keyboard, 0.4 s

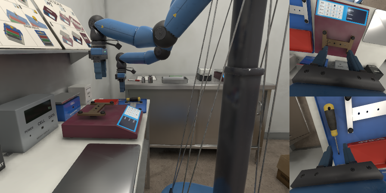R -163 270 1254, 0 100 0, -3 0 -100, 34. L -205 109 832, 0 100 -1, -7 -1 -100, 60. Base. Camera 363, 0 25 97, 100 1 0

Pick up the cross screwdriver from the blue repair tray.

R> a2 f14 w8 L> d4 r17 w50
